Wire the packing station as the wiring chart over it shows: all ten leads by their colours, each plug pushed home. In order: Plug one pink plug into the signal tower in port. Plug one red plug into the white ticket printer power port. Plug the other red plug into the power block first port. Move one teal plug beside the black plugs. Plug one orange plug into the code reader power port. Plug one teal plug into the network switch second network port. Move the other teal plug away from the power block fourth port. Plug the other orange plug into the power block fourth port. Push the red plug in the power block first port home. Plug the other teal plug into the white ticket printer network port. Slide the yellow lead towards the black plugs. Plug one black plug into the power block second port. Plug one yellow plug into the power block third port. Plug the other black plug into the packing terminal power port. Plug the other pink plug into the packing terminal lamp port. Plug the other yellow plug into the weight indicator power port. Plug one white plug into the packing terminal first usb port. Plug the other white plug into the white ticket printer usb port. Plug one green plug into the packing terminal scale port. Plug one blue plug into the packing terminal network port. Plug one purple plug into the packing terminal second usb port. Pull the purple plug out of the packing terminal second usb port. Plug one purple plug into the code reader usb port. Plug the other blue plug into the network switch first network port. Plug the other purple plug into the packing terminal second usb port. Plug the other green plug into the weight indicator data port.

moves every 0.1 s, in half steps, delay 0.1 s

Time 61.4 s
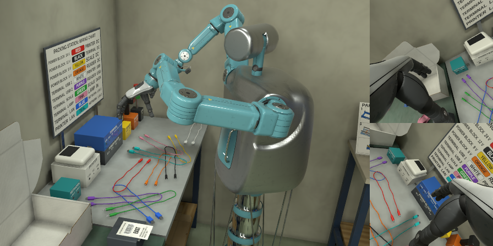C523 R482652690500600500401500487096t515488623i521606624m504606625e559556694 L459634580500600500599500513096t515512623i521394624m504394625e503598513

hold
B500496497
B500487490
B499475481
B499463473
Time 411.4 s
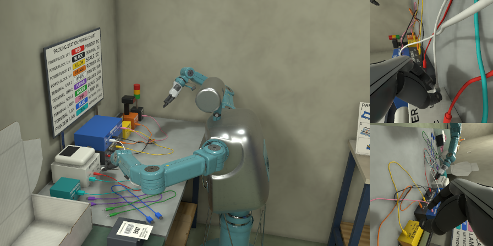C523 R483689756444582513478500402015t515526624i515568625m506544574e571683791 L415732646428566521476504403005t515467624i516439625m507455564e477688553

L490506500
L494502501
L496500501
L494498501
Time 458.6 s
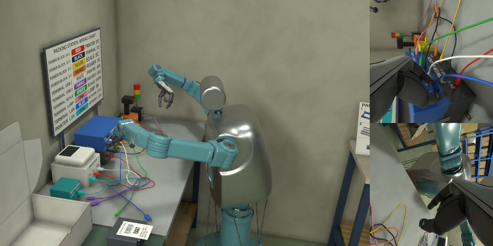C523 R481689751478582447592500462015t515526624i515568625m506544574e528678797 L417714674435575514479500402004t515466624i516438625m506457574e481669586

R500500500 Li502513496m500500497
Lm500500497
Lm500500497
Lm500500497
Lt502484494i502516494m500500497
L500500500500496500500t504472488i505527487m500500497
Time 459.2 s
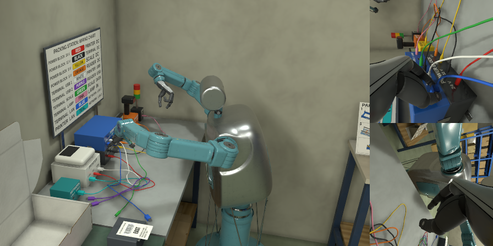C523 R481689751478582447592500462015t515526624i515568625m506544574e528678797 L417714675435575514479500402003t515466624i516439625m506457567e481669586

L500500502500494500500t505463481i507536480m500500497
L496498502m500499498
L492498500500502500500t506463480i508536479m500499498
L488500500500506502500
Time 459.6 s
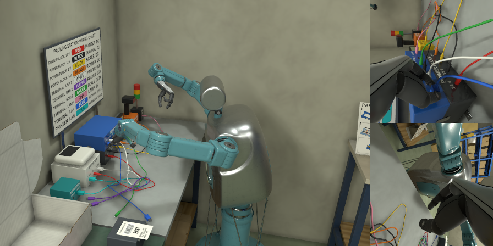C523 R481689751478582447592500462015t515526624i515568625m506544574e528678797 L417714675435575512481500402002t515465624i516440625m506456564e481668587

L484500501500506502500
L480500501500504502500
L476500501500504502500
L474500499500506502500
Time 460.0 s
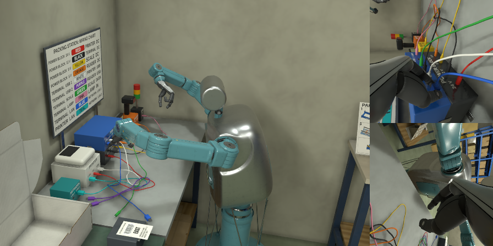C523 R481689751478582447592500462015t515526624i515568625m506544574e528678797 L417713675435575515477500403002t519464623i516440625m507455563e481670587

L476502499
L478502499502502502500
hold
hold
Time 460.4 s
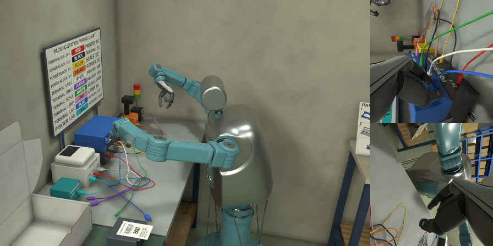C523 R481688751478582447592500462015t515526624i515568625m506544574e528678797 L415713675436575518473500404001t520464623i516440625m507455563e480674588

hold
L484504499t500479492i504523491
L488506498t500498499i500502499
L494506496t500501500i499499500
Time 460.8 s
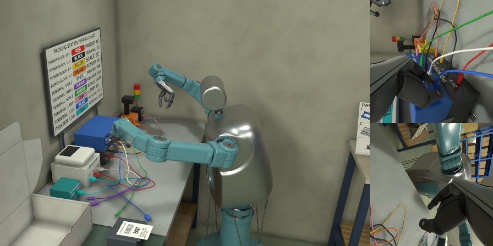C523 R481689751478582447592500462015t515526624i515568625m506544574e528678797 L415713675436575518473500404002t521464623i518439626m507455563e480673587

L498506496t499502500i499499500
L504492498t499502500i499500500
L508474498t500503500i500499499
L510454498t498508500i499495499m500501503
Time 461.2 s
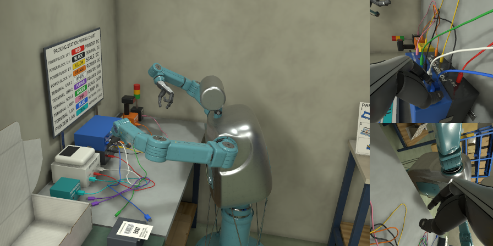C523 R481689751478582447592500462015t515526624i515568625m506544574e528678797 L416711675435574517474500403006t520467623i516435626m507456563e480672586

L512446496t497508501i500494499m500500504e512466494
L509466484500496500500t496506501i499496500m500500506
L505494468500492500500i500500501m500500506
L500514442500488502500m500500506
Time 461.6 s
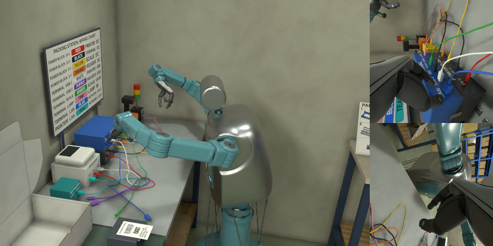C523 R481689751478582447592500462015t515526624i515568625m506544574e528678797 L417704672435574516476500403016t517474624i515430625m507456569e482667585

L499520422500484504500t499501500i500501500m500500502
L501524408502480504500m500500502e536492431
L501528400502478504500m500500502
L499526398500476504500
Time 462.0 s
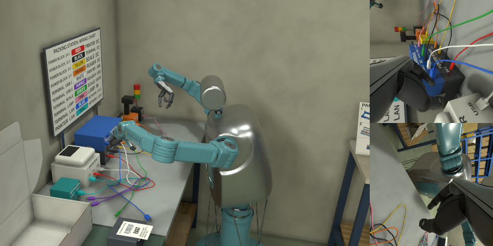C523 R481689751478582447592500462015t515526624i515568625m506544574e528678797 L417709655431572508488501401016t516475624i515431625m507456573e488666573

L499526398500476504500
L501526398500476504500e542502443
L501528398498478506500e544506446
L499528398498478506500
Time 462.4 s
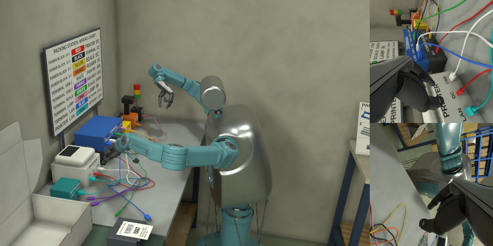C523 R481689751478582447592500462015t515526624i515568625m506544574e528678797 L417714632428569496506501400017t516475624i515431625m507456574e497667559

L499528398498476504500
L499528398500476504500
L499526398498476504500
L499528400498476504500
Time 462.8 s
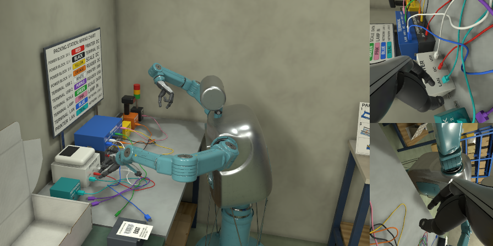C523 R481689751478582447592500462015t515526624i515568625m506544574e528678797 L417720610427567484522501403017t516475624i515431625m507456574e506672548

L499532404498478504500e541524469
L497542416498480504500
L498548432498482504500
L499546456498486502500
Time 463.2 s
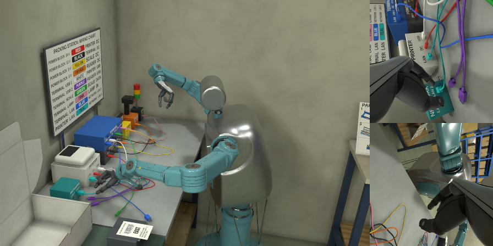C523 R481689751478582447592500462015t515526624i515568625m506544574e528678797 L416727591429564472537501407017t516475624i515431625m507456574e515678541

L499532478500492502500
L500518492
hold
hold
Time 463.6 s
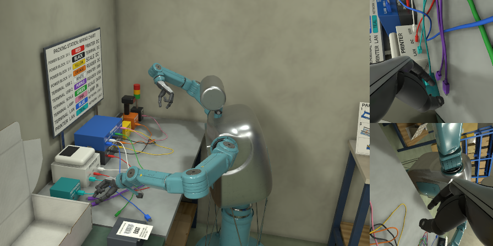C523 R481689751478582447592500462015t515526624i515568625m506544574e528678797 L416733586430563468542501409017t516475624i515431625m507456574e516683540

hold
L498502504498490498500
L496506508498480498500
L494506510500478498500
L494506506500478498500
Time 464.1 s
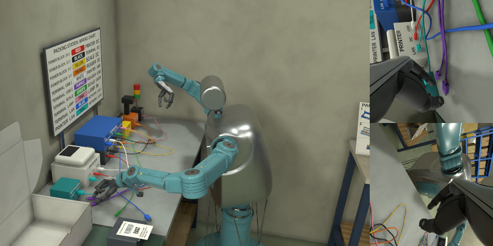C523 R481689751478582447592500462015t515526624i515568625m506544574e528678797 L416734587433564461550500413017t516475624i515431625m507456574e513684542

L498510504
L500518502
L500522500
L500522500
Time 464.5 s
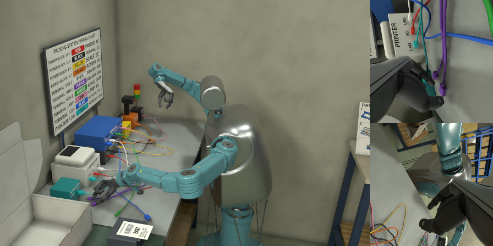C523 R481689751478582447592500462015t515526624i515568625m506544574e528678797 L415737587437564456556499417017t516475624i515431625m507456574e511686543

L500514500
L500508500
hold
L500502500500498500500
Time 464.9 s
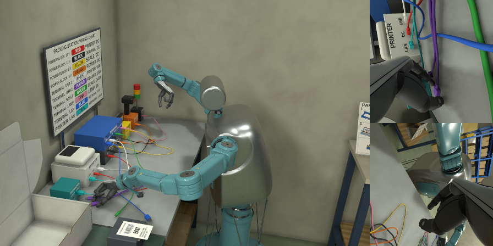C523 R481689751478582447592500462015t515526624i515568625m506544574e528678797 L415739587437564457556499417017t515475624i515431625m507456574e511687543

hold
hold
Lt500497500i500502500
Lt500495500i500505500
hold
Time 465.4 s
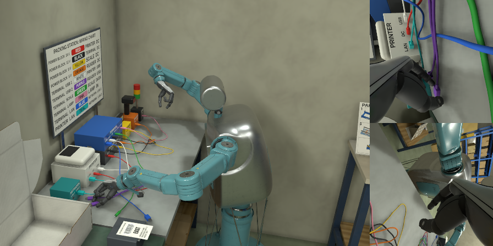C523 R481689751478582447592500462015t515526624i515568625m506544574e528678797 L416739587437564456557500418014t515473624i515432625m507456574e511687543

Lt500496500i500505500
Lt501496500i501506500
Lt501496500i501506500
Lt501496500i501507500
